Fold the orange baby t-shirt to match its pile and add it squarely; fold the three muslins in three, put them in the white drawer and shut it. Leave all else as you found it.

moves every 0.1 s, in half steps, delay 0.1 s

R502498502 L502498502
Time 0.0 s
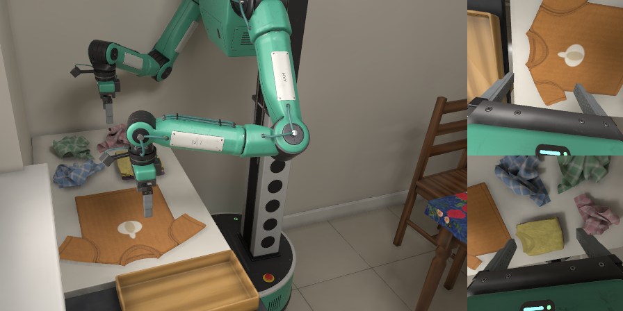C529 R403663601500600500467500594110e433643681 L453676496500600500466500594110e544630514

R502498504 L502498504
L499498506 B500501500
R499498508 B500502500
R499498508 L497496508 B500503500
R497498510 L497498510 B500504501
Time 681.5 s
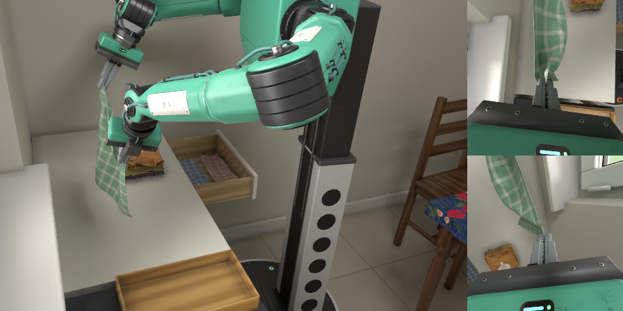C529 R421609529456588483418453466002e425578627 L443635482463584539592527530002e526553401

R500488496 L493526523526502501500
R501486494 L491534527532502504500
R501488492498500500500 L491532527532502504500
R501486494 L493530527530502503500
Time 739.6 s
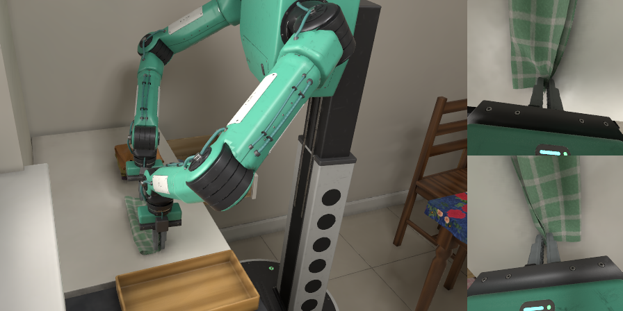C529 R441712553496600498405496469007e440613635 L461711494496600498595504532007e503608426

hold
hold
hold
L504506500
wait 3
R500492502 L504500500
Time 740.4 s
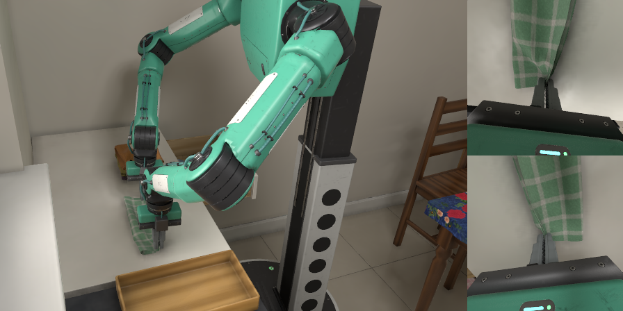C529 R441712553496600498405496469003e440613635 L461711494495600499595505532003e503608426

R498484502 L502494500
R498480500 L502488500
R500478500 L502486500
R500476500502500502500 L500482500
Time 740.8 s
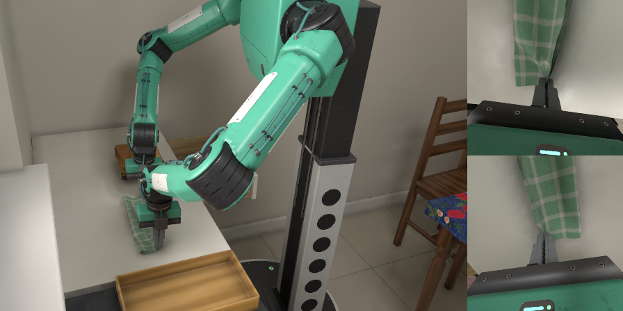C529 R441709553496600498405496469002e440612635 L460709493496600498595504532003e503607425

R500476500 L500480500
R500472500500498500500 L502472500
R500464502 L502464502
R500460502500498500500 L502460502
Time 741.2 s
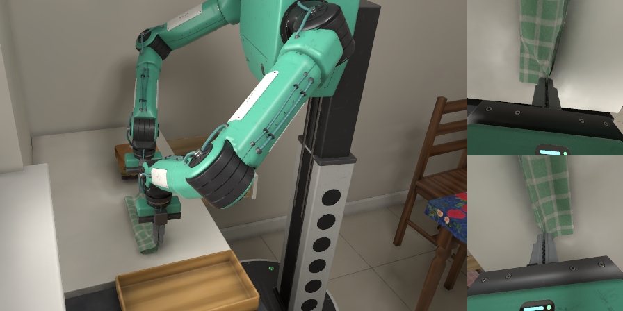C529 R440704552495600499405495468002e438610636 L460704493496600499595504532003e504605424

R500460500 L504460502500498500500
R500460500500498500500 L504460500
R502462500 L504462502500498500500
R502476500 L504474502
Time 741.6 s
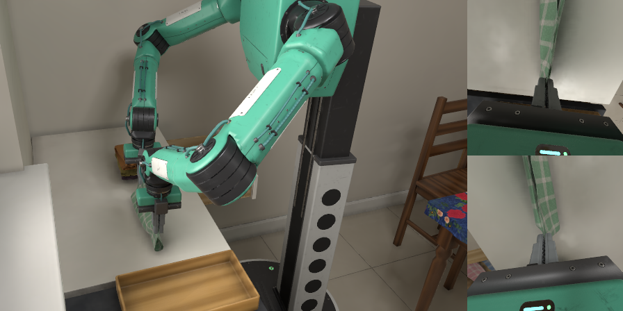C529 R440695552495600498406495467002e437606638 L461696493496600499594504533003e504601421

L502490500
hold
hold
hold
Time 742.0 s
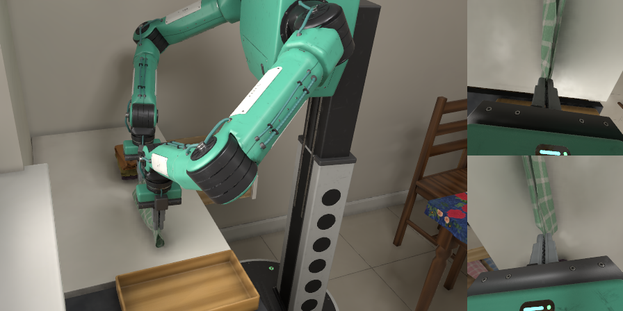C529 R440694552495600498406495467002e436605639 L461694493496600498594504533003e504600421

R502498502
hold
hold
hold
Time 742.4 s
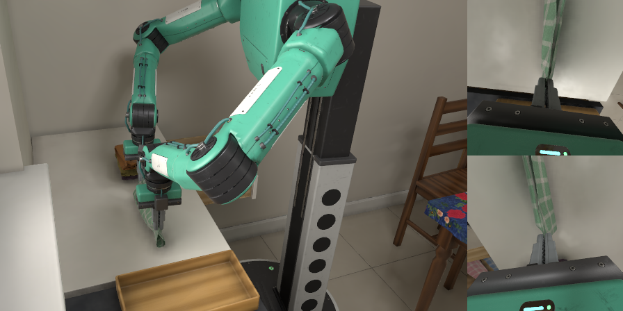C529 R440694552495600498406495467002e436605639 L461694493496600498594504533003e504600421

hold
hold
hold
hold
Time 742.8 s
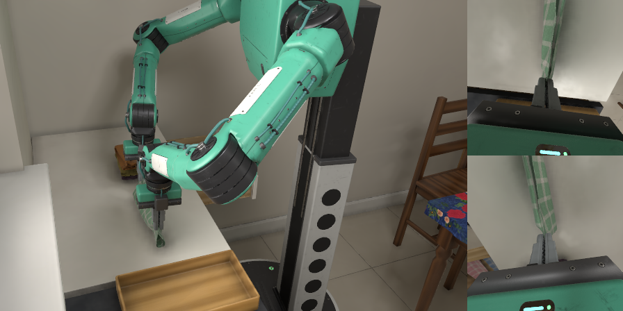C529 R440694552495600498406495467002e436605639 L461694493496600498594504533003e504600421

R510480503500498502500 L513480506498498502500
R517462506500496502500e491478507 L523460509498496502500e501484490
R521450507500496502500 L529448509500496502500e504478486
R523450507500496502500 L529450507500496502500
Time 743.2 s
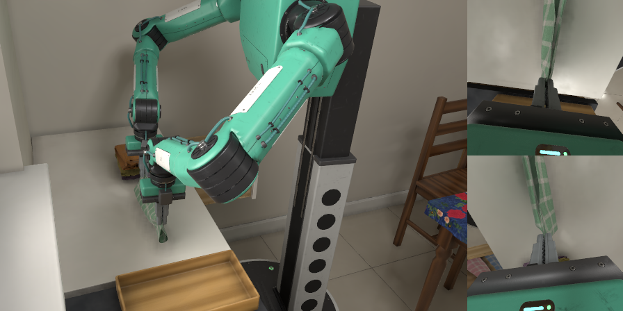C529 R442689553494600498407494465002e435603640 L464689495495600498594506535003e505599420

R523454507 L529452507498496502500
R521452507500498502500 L529450509498496502500
R521452507500496502500 L529450509500496502500
R521452507 L527452507500496502500
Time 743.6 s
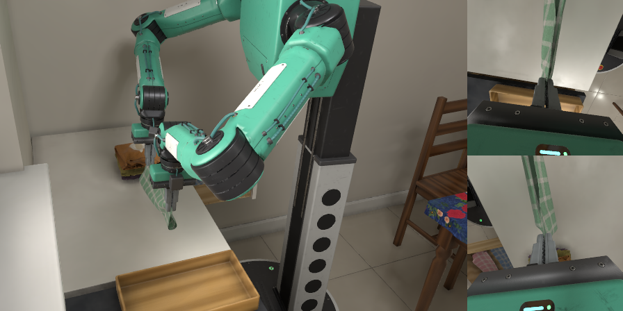C529 R446679554493600498407493463002e434599642 L470679496493600497593507537003e507595417

R521454507500496502500 L527452509
R519458508 L527456509498498502500
R513472506 L517472506498498502500
R506488503500498500500 L508488503
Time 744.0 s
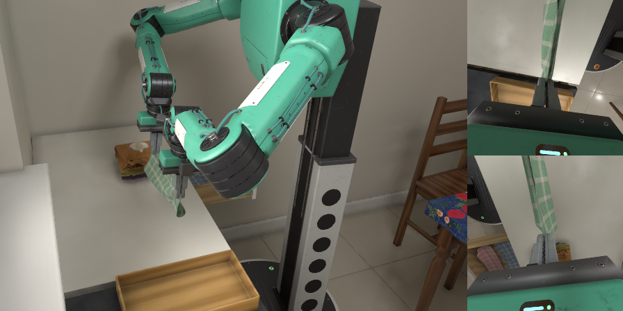C529 R450670555492600497408491461002e433595644 L475669498492600496592509539003e508592415

R502498500
hold
hold
hold
hold
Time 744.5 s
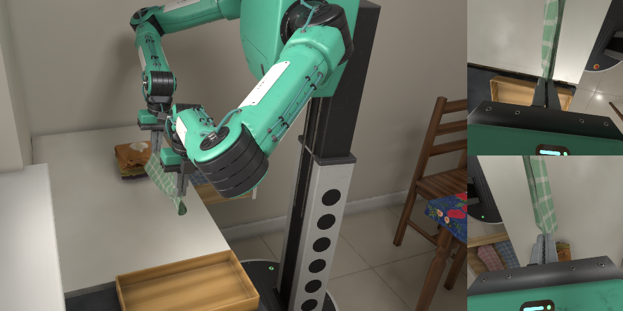C529 R451669555492600497409491460002e433595644 L475669498492600496592509539003e508592414

B499500496
B498499488
B497498476
L502498502 B495497465
B493496455
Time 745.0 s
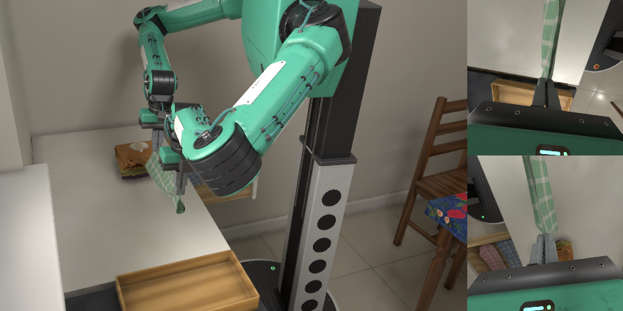C529 R451669559492600498407492464002e436595649 L474669501492600497593509536003e504592417

B491496447
B490495438
B489495431
B489494425
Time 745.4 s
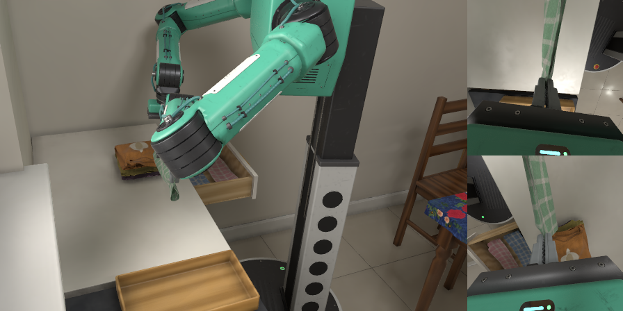C529 R455669577492600499403491478002e454595668 L469669516491600498597509522003e486592428

B488494422
B488494419
B487494417
B487494417
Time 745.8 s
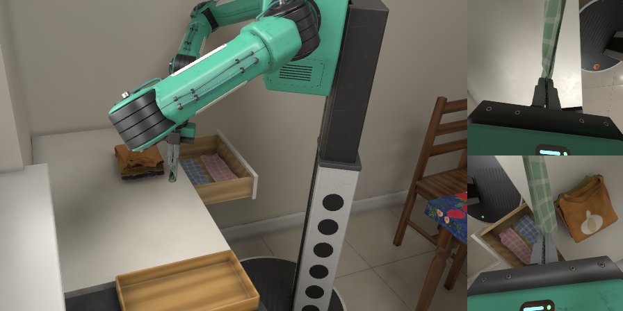C529 R465669603492600501400492500003e485595692 L465669541491600500600509499003e462592451

B488494420
B489495425
B489495430
B490495436
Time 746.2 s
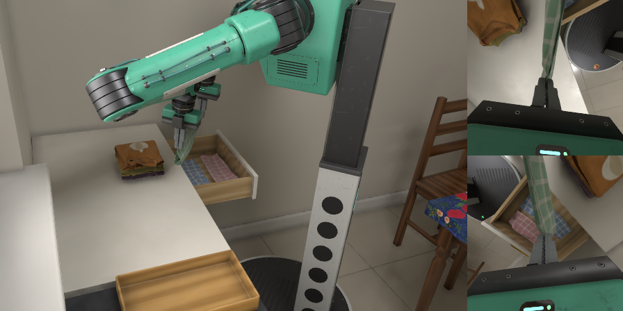C529 R482669627492600502403491524002e522595708 L467669566491600502597509476003e443592480

B491495444
B493496452
B494497462
B496498472
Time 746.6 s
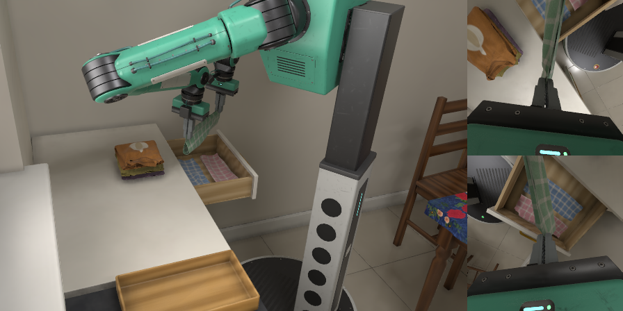C529 R498669641492600504409491540002e550595715 L473669584491600503591509460003e434592503

B497499484
hold
hold
hold
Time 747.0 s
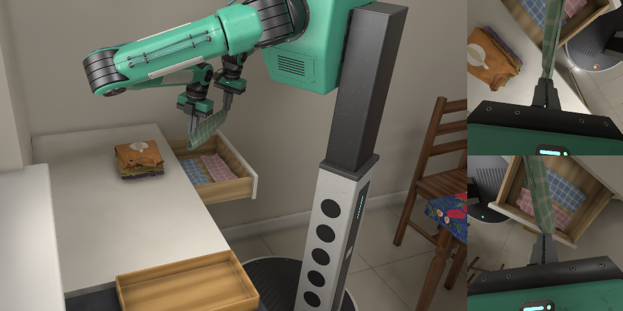C529 R503669645492600504411491545002e560595715 L475669589492600504589509455003e432592510

hold
hold
R485506510500490500500 L505506507500490500500
R465514522500482502500 L505514511500482502500
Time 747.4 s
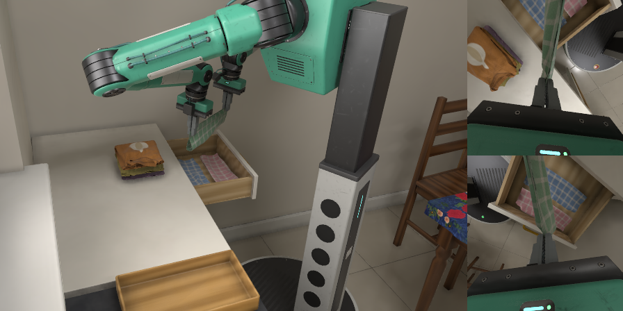C529 R503669645493600504411491545002e560595715 L475669589492600504589509455003e432592510

R457518527500478502500 L504518515500478502500
R457518527500478502500 L506518515500478500500
R459516525500476502500 L506516515500476500500
R459516525500476502500 L507516513502476502500
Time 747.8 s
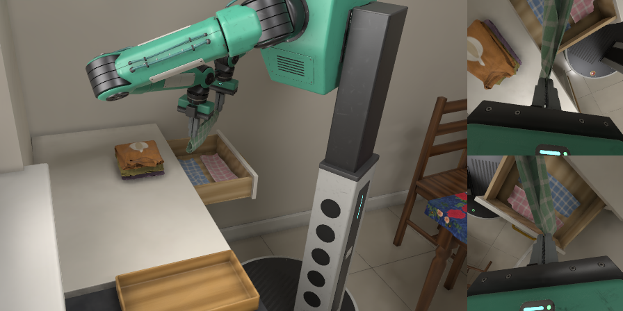C529 R494673650491600503405491531002e558593715 L475672592491600502594509469003e433596514

R459516525500478502500 L507516513502476502500
R459516525500478502500 L507518513500478502500
R459516525502478502500 L507518513500478500500
R459518525502476502500 L506518515500476500500
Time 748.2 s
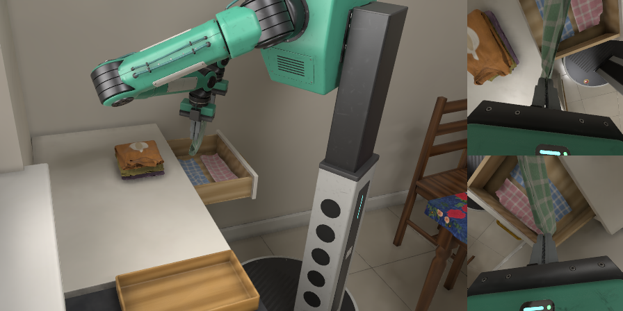C529 R485676656490599501402490515002e555592714 L476676595490599501598510485003e435601517

R457522521500476502500 L508522517500476502500
R458526515500476502500 L508526521500476502500
R458528513500476502500e472504483 L507530523500476502500
R458528513500476502500e470504480 L505528523502476504500
